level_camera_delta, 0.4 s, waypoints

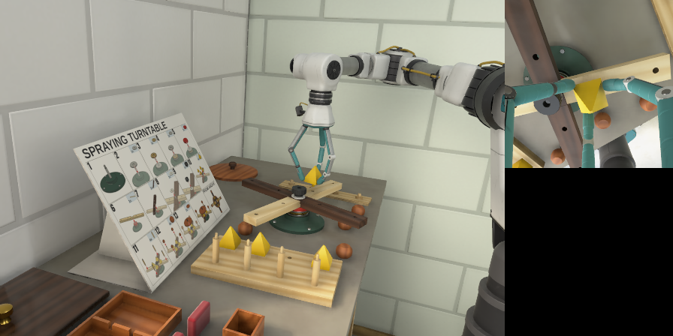R 184 357 1062, 0 100 0, 100 0 5, 41, tips 0 -27 199, 22 13 199, -24 13 199. Base. Camera 1270, 2 30 95, 100 -5 0

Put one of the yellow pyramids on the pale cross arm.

R500505501500503500485t500507498i491495497m508494498 B500500500
